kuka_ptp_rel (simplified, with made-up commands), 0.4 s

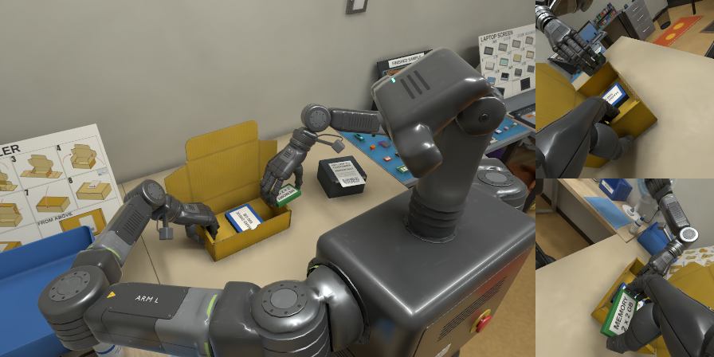R joints 83 40 -79 99 106 -66 -43, 445 -73 892, 0 0 -100, -12 99 0, 79, tips 15 1 125, 21 95 125, 4 96 125, -12 96 121, -28 92 108. L joints 77 46 -85 84 119 -63 -73, 479 159 807, -1 -8 -100, 14 99 -8, 4, tips 15 -38 123, 19 -57 125, 4 -57 126, -12 -55 121, -27 -55 109. Torso joints 243. Base. Camera -134 380 1566, 63 -43 -65, -54 -84 2

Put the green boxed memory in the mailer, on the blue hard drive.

R: PTP_REL {A1 1.88, A2 -12.11, A3 -1.94, A4 -9.60, A5 -4.75, A6 3.68, A7 8.47}
R: GRIP(64.5)
L: PTP_REL {A1 -0.03, A2 0.02, A3 -0.01, A4 0.05, A5 -0.02, A6 0.04, A7 0.01}
L: GRIP(0.0)
